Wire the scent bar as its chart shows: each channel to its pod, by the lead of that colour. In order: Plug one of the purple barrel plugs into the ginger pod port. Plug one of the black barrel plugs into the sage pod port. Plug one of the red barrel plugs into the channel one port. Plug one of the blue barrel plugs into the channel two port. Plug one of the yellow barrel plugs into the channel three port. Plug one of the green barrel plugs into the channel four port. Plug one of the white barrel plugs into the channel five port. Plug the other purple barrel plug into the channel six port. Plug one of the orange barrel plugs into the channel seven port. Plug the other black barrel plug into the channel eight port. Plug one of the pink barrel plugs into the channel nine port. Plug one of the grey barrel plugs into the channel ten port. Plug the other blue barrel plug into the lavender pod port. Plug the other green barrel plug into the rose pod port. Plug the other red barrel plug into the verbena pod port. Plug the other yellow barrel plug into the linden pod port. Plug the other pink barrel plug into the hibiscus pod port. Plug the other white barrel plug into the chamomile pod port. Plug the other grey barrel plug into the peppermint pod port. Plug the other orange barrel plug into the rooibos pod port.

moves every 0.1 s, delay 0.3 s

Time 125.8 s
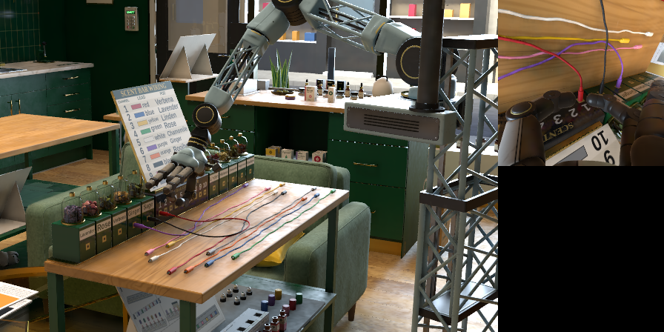C512 R448652804468585458465449422017t500479658i530622659m500519660r470622660e535504868

R526489509502506499500
R535488514503510499500r500503497
R540489521504514498500
R543492526504516498500r500499500
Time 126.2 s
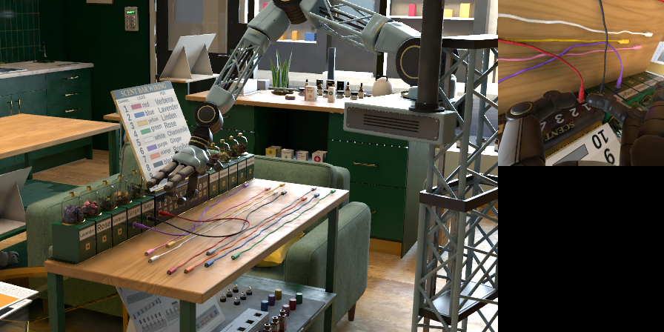C512 R451651805468585459463449422017t500479658i530625657m500519660r470624658e537498868

R544494530505518497500
R544496532505519497500
R542497533505519496500r500501500e508472484
R541499534505518496500r500500501e507477488
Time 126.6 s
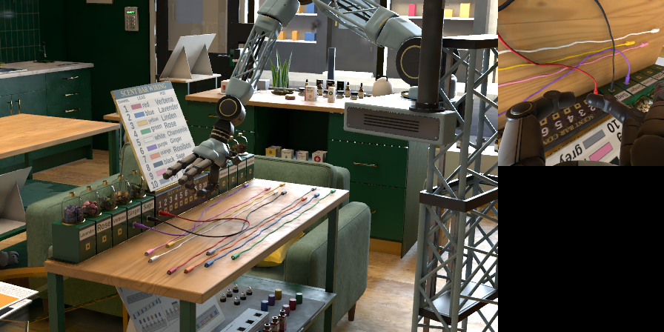C512 R467647814462588471447454429017t500479658i530625657m500519660r470624657e543483863

R540500536504518496500r500500501e506480488
R540500535504518496500e504482487
R540500535504519495500e504484488
R540500535504519494500r500501499e504486489
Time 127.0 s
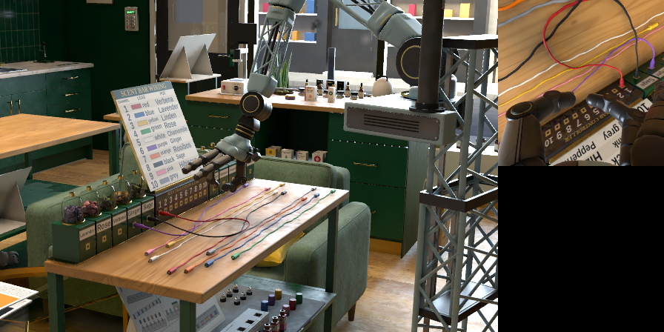C512 R482646826461591484430460441017t500479658i530625657m500519660r470626656e546475860

R540500535504519494500
R540500535504518494500
R539500535503518495500
R539500536502519494500
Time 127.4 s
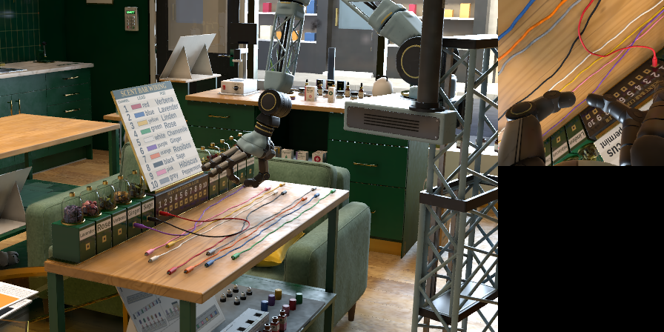C512 R500646843465594500413467462017t500479658i530625657m500519660r470623658e549468857

R539501536502519494500
R539500535502519494500
R539500535502518494500
R539500536501518494500
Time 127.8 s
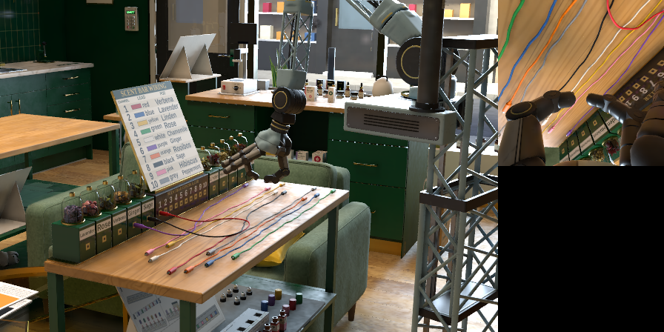C512 R517646857473596511404475485017t500479658i530625657m500519660r470623658e552464856

R539502536501519494500
R539503536501519494500
R539504536500518493500
R539506536499518494500
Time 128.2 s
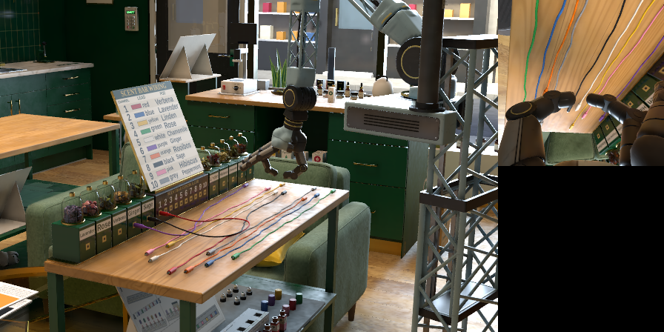C512 R533646872484597518402482510017t500479658i530625657m500519660r470623658e555463857

R536509533499516495500
R532511529500513496500
R525512522500508496500
R519512515500505497500e502512515
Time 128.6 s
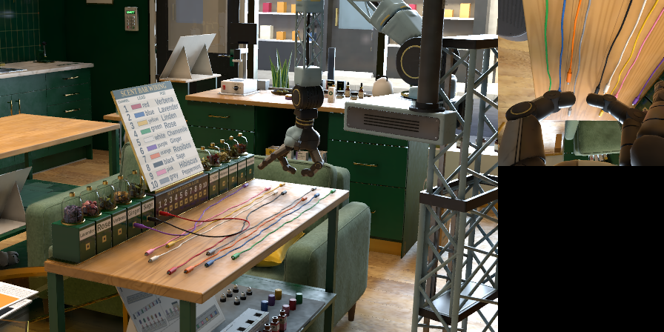C512 R549648886496598520407489535017t500479658i530625657m500519660r470623658e556465861

R512509511e504509513
Re503505507
R502501501
hold
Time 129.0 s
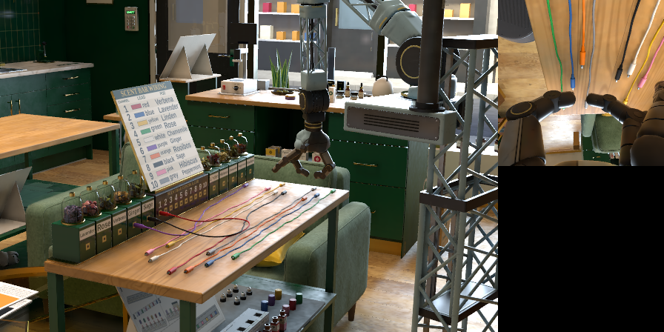C512 R558652894503598520411493545017t500479658i530625657m500519660r470623658e557470867

hold
R502509499t500502500m500498500
R504518498500499500500t500502499i500500501m500497499r500501499
R505526497500498500500t500506497i500495504m500490495r500499501
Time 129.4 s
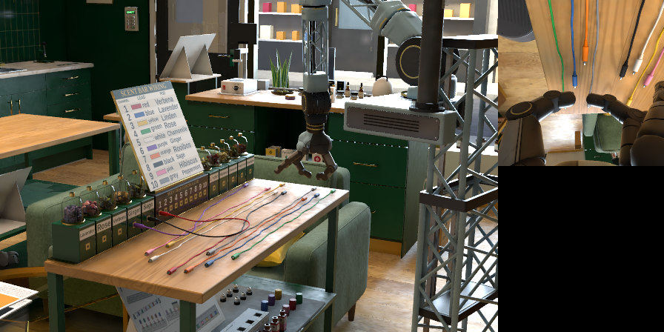C512 R559653895503598520411493545017t500479658i530625657m500519660r470623658e557470867

R505528498500497501500t500500499i500499500m500499500r500502498
R504527498t500504498i500498501m500494498r500500499
R502524499t500499502m500503503r500502498
R500518499i500503497m500503502r500504496
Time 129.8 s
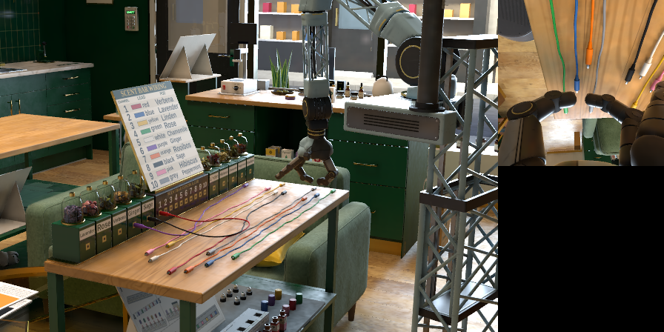C512 R560660894503598520410494543008t500482657i530621660m500513657r470622659e557478874

R500513499t500499501r500505496
Ri500503497r500505496
R501505499i500503497r500503497
Ri500503497
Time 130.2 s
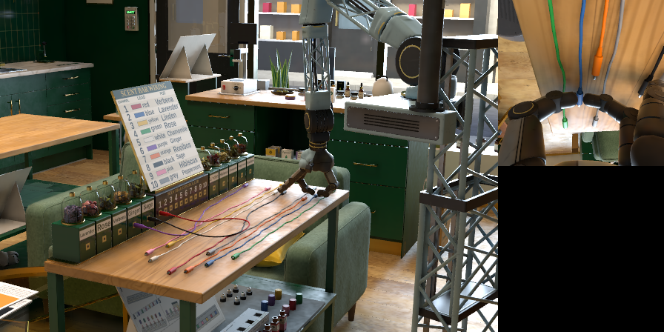C512 R561669894501598520410492542010t500482658i530621660m500515660r470621660e559485880

Rt500498502i500504497
Rr500503497
Rt500501502i500501499m500497500r500503497
R500503498t500503502i500499501m500495500
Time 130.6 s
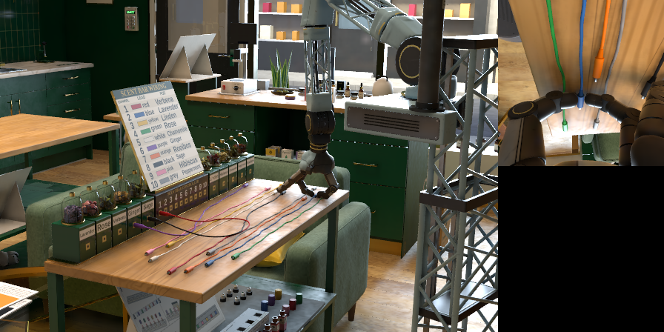C512 R561669894500598520410492542010t500483656i530624658m500516660r470623659e559486881

R499503498
Rt500500501m500496498r500503497
Rt500501500i500497503m500495498r500501499
Ri500496503m500494497r500500499
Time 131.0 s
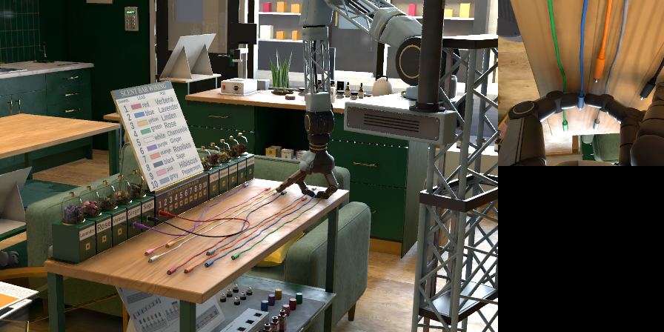C512 R561669894501598520409493542007t500485656i530626656m500514660r470621660e557485879

Rt500502500i500495504r500499500
Rt500503500i500495504m500493497
R499502499t500503499i500492506r500502499
R499498499t500504499m500492496
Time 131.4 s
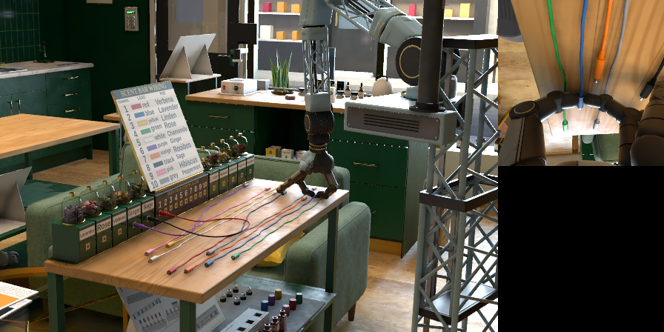C512 R561669893501598520409493542006t500485656i530624658m500513660r470618663e557486879

R500494499i500493505m500491496r500502498
R500490499t500505498i500495504m500491495
R500486500t500506498i500495504m500490495r500497502
R500483500t500507497i500494504m500489494r500492505
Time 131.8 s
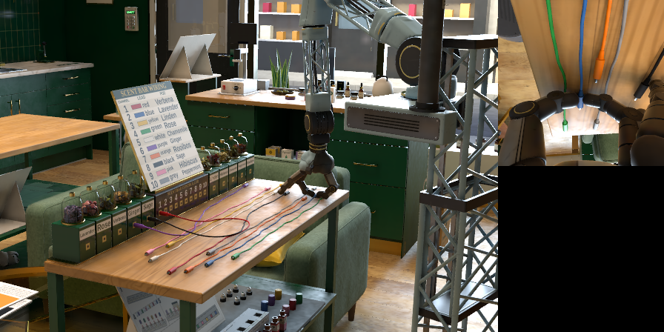C512 R561669893501598520409493542005t500485657i530616663m500512660r470618663e557485879

R500483500i500492505r500492506
R500484500i500492505m500488494r500492505
R500488500i500492505r500492505
Ri500492505r500492505
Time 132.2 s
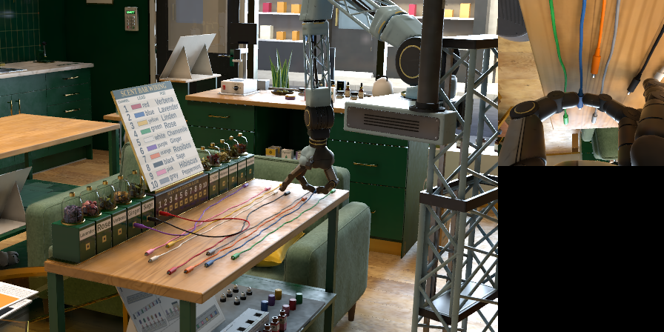C512 R561664893501598520409493542004t500485657i530611667m500512660r470614665e558480876

Rt500507496i500493504m500488493r500492505
hold
hold
R498489499500498500500
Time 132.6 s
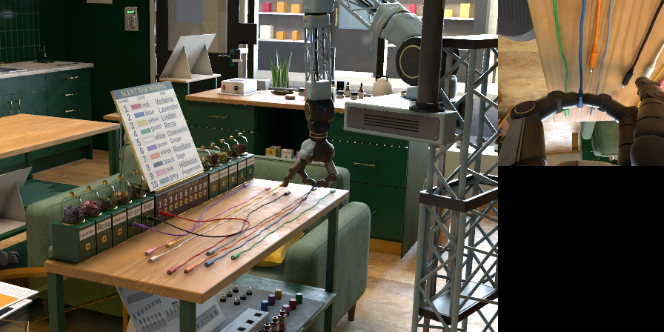C512 R561659893501598520409493542004t500485657i530600674m500512660r470603673e559476873

R494477499500496501500
R488465497501492502500t500508496i500499500m500487492r500500499
R483460494501490503500
R474459489501486504500i500498500r500499500
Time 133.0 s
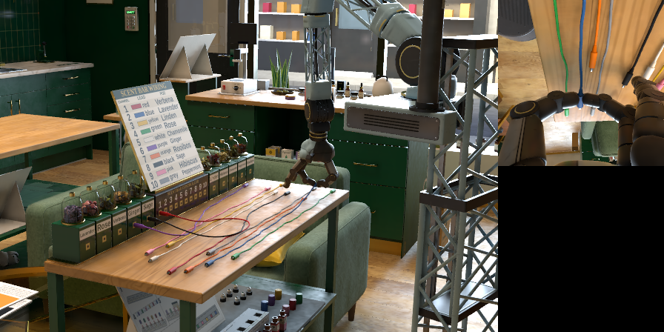C512 R560657893501598520409493540004t500485657i530597676m500512660r470599675e560472871

R466463485500484505500t500510495m500484491r500497501
R459472481500483505500t500511494m500482489
R455481479500484505500t500512493m500480487
R452490476499484505500t500514492m500478485
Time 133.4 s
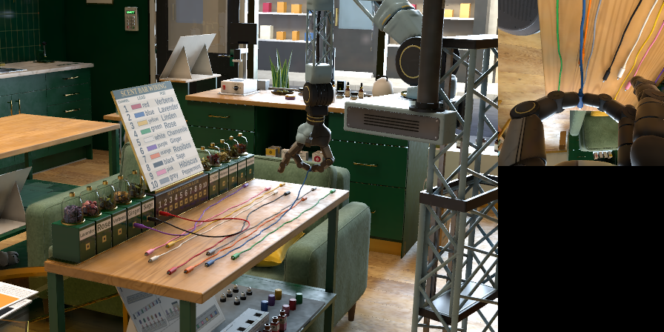C512 R554643891494598521405489528004t500485657i530595676m500512660r470598675e564460863

R451495474499483505500t500515491i500501500m500476484
R451498473499483505500
R452499472499483505500m500475483
R453501470498483506500t500516490i500499500m500474482
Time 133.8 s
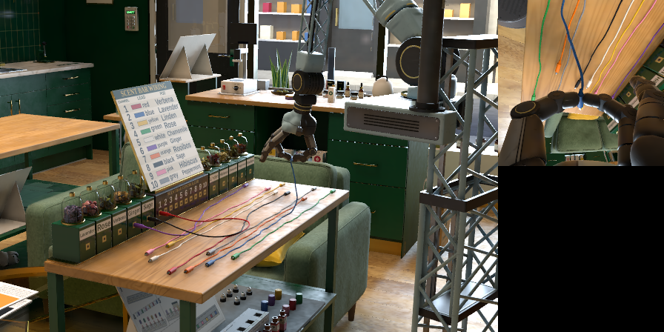C512 R536634882483597518402482506003t500485657i530595676m500512660r470595676e565454856

R456503467498483506500
R459505464497483506500
R461506461497483505500
R464508459497483505500e493517515
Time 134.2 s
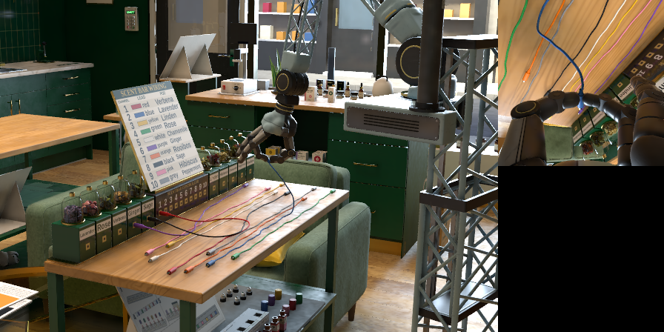C512 R516634871474596512404476482003t500486658i530595676m500512660r470595676e562455855

R466509457497483505500
R468511456496483505500
R468511456496483505500
R468511456496483505500
